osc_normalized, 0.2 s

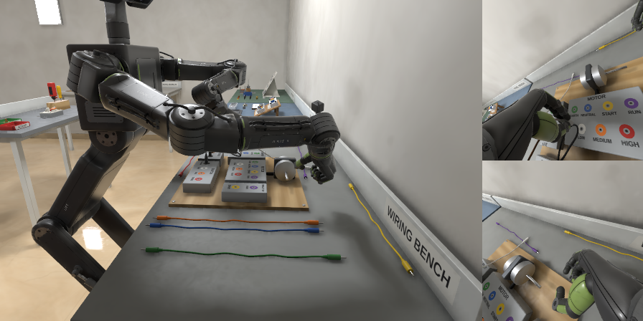R 595 -128 89, -49 56 -67, 87 32 -38, 15, tips 17 26 106, 17 68 108, 6 43 74, -10 40 66, -22 39 60. L 387 69 114, 6 11 -99, -87 -48 -11, 1, tips 16 -38 124, 23 -53 125, 6 -56 126, -10 -43 56, -22 -42 51. Base. Camera 459 -950 407, -6 94 -33, 100 7 0

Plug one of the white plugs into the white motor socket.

[0.002, 0.001, -0.002, 0.000, 0.000, 0.000, 0.70, 0.000, 0.000, 0.000, 0.000, 0.000, 0.000, 0.000, 0.000, 0.000, 0.000, 0.000, 0.000, 0.000, 0.000, 0.000, -0.004, 0.002, -0.101, 0.008, 0.003, 0.009, 1.00, 0.000, 0.000, 0.000, 0.000, 0.000, 0.000, 0.000, 0.000, 0.000, 0.000, 0.000, 0.000, 0.000, 0.000, 0.000, 0.000, 0.000, 0.000]
